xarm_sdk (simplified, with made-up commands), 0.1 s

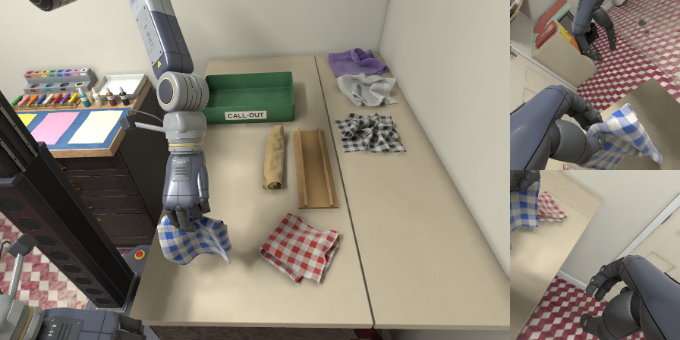R 350 -437 117, 10 13 -99, 99 -2 10, 26, tips 15 26 124, 24 67 126, 6 67 125, -10 40 66, -21 39 60. L 427 -237 161, 1 1 -100, 1 100 1, 0, tips 15 -41 123, 23 -57 125, 5 -55 125, -10 -43 55, -22 -42 51. Base. Camera 602 -599 641, -8 71 -70, 100 4 -7
right.set_servo_cartesian([350.3, -437.1, 117.0, 174.3, -7.8, 89.8])
right.set_gripper_position(230)
right.move_thumb(15.0, 26.3, 124.4)
right.move_index(24.1, 67.1, 125.6)
right.move_middle(6.1, 67.3, 125.4)
right.move_ring(-9.9, 40.5, 66.2)
right.move_little(-21.4, 39.0, 59.7)
left.set_servo_cartesian([427.0, -236.9, 160.5, 179.7, 0.4, 179.5])
left.set_gripper_position(1)
left.move_thumb(15.5, -40.8, 123.1)
left.move_index(22.9, -56.5, 125.1)
left.move_middle(5.3, -55.3, 124.8)
left.move_ring(-10.0, -42.7, 55.5)
left.move_little(-22.0, -42.2, 50.9)
base.move(0.0, 0.0, 0.0)

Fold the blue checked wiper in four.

right.set_servo_cartesian([350.3, -437.0, 117.0, 174.3, -7.7, 89.8])
right.set_gripper_position(231)
right.move_thumb(14.9, 26.4, 124.4)
right.move_index(24.1, 67.0, 125.6)
right.move_middle(5.9, 67.7, 125.6)
right.move_ring(-9.9, 40.6, 65.6)
right.move_little(-21.2, 39.0, 60.1)
left.set_servo_cartesian([426.7, -238.1, 160.6, 179.7, 0.4, 179.5])
left.set_gripper_position(0)
left.move_thumb(16.9, -53.5, 118.3)
left.move_index(21.7, -49.9, 122.0)
left.move_middle(5.7, -48.4, 121.6)
left.move_ring(-10.1, -42.9, 55.2)
left.move_little(-21.3, -41.3, 51.0)
